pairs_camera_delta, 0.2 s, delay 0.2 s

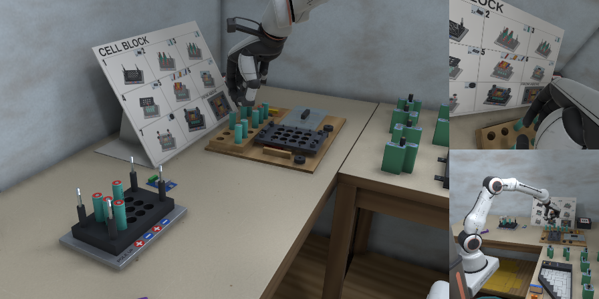R 34 -112 1041, -11 91 40, -34 -41 85, 7, tips 24 46 155, 25 87 157, 9 62 105, -14 57 94, -30 56 84. Base. Camera 469, 0 -90 -44

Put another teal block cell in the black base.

position x=+56 y=-25 z=+78 rotation rx=+0.4 ry=+0.4 rz=+0.2 grip=-1 thumb thumb_x=+0 thumb_y=+0 thumb_z=+0 index index_x=+0 index_y=-1 index_z=+0 middle middle_x=+0 middle_y=+0 middle_z=+0 ring ring_x=+0 ring_y=+0 ring_z=+0 little little_x=+0 little_y=+1 little_z=-1 | base forward=+0 left=+0 turn_left=+0.0
